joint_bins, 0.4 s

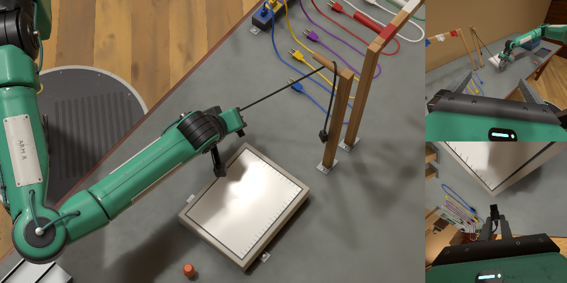R joints 6 76 -18 118 -95 50 -72, 515 -362 82, 43 46 -78, -87 -3 -49, 18. L joints 66 30 -35 113 -80 71 -28, 522 12 420, 5 -91 -41, -97 5 -24, 110. Torso joints 593. Camera 419 -1140 1525, 2 46 -89, 99 -15 -5

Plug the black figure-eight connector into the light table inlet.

147 124 109 145 82 168 133 0 128 128 128 128 128 128 128 255 128
